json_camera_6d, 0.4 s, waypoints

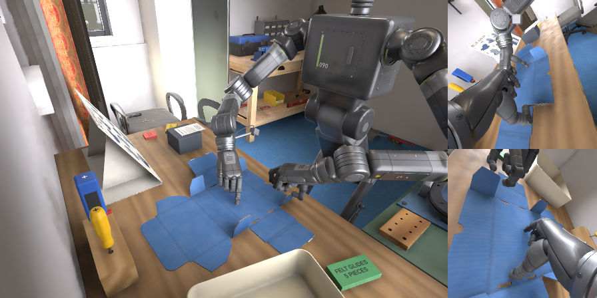R 32 138 825, -1 87 49, 18 48 -86, 70, tips 11 -13 121, 15 101 125, 6 44 74, -10 40 66, -21 39 60. L 177 128 752, -24 76 60, 83 48 -29, 29, tips 17 -16 107, 16 -78 108, 6 -43 74, -10 -41 66, -21 -39 60. Base. Camera 553, 0 -86 -51
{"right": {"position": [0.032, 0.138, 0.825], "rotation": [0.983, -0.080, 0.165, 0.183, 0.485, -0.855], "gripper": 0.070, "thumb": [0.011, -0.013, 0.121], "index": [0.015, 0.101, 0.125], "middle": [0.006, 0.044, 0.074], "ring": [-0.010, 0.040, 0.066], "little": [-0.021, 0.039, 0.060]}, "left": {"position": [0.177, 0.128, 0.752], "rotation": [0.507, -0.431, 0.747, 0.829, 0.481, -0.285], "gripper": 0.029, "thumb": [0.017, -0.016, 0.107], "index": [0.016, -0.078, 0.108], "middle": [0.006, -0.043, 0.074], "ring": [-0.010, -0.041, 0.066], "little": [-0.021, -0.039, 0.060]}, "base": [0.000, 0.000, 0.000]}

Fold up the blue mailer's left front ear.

{"right": {"position": [0.034, 0.149, 0.837], "rotation": [0.983, -0.092, 0.160, 0.185, 0.504, -0.843], "gripper": 0.056, "thumb": [0.018, -0.008, 0.122], "index": [0.017, 0.091, 0.127], "middle": [0.006, 0.043, 0.074], "ring": [-0.010, 0.040, 0.067], "little": [-0.021, 0.039, 0.060]}, "left": {"position": [0.144, 0.128, 0.805], "rotation": [0.507, -0.436, 0.743, 0.808, 0.540, -0.235], "gripper": 0.028, "thumb": [0.016, -0.017, 0.107], "index": [0.016, -0.078, 0.107], "middle": [0.006, -0.043, 0.074], "ring": [-0.010, -0.041, 0.066], "little": [-0.021, -0.039, 0.059]}, "base": [0.000, 0.000, -0.002]}
